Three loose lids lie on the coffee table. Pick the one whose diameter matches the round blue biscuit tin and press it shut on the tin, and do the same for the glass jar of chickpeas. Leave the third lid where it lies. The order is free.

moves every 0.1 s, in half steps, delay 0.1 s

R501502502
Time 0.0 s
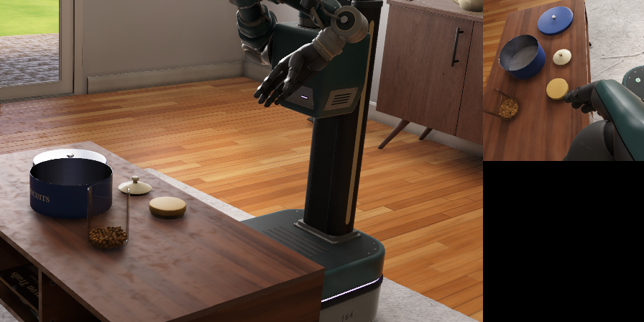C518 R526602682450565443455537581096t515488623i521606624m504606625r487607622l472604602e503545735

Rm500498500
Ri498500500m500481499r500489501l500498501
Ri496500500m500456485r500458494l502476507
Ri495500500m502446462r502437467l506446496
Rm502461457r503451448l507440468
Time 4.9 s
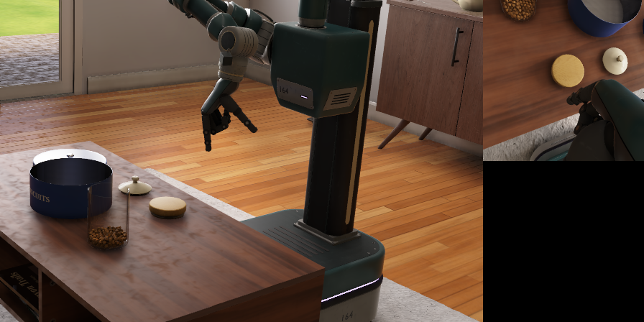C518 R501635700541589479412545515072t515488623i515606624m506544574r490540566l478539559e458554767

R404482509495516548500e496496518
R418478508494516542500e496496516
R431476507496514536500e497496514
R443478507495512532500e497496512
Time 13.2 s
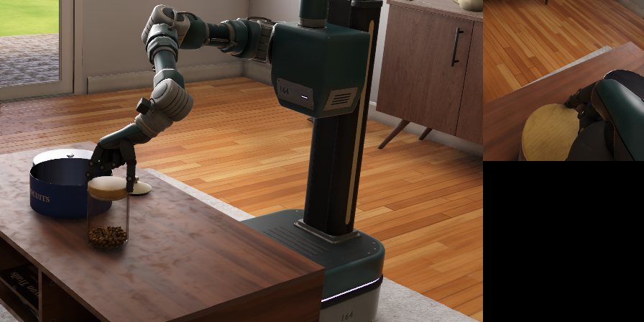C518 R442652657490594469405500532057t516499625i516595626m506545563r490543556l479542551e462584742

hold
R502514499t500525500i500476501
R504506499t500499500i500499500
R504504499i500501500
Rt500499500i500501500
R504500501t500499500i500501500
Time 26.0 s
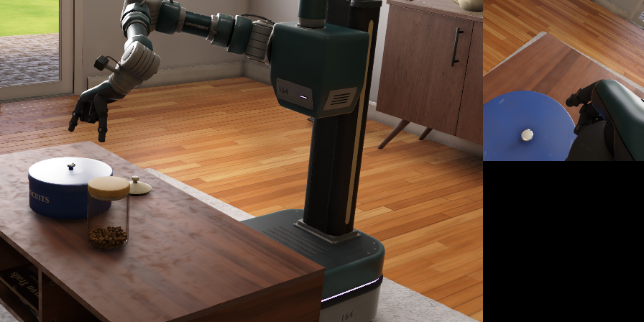C518 R420642715482596477423501564068t515491624i515604624m506544574r490540565l478540558e442580789

hold
Rl500499501
hold
hold
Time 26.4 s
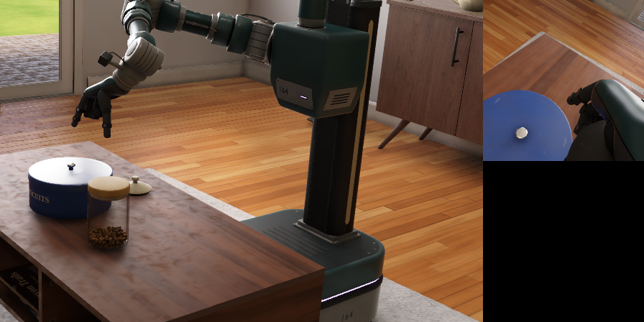C518 R421640716483596477423501564072t515488623i515606624m506544574r490540566l479539560e442579791

hold
hold
hold
hold
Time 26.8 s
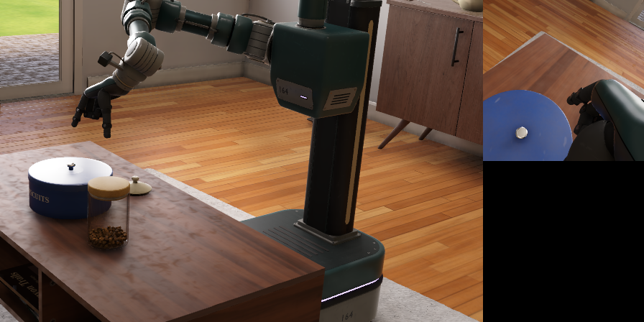C518 R421640716483596477423501564072t515488623i515606624m506544574r490540566l478539560e442579791

hold
hold
hold
hold
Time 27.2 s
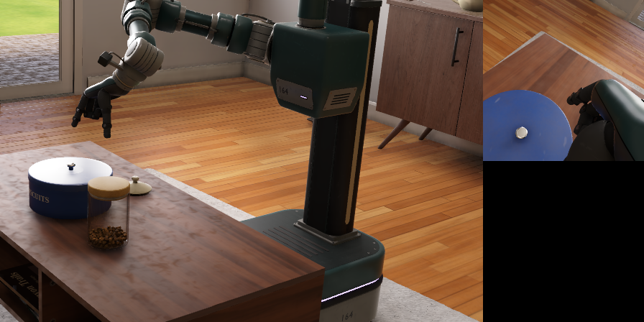C518 R421640716483596477423501564072t515488623i515606624m506544574r490540566l478539560e442579791

done
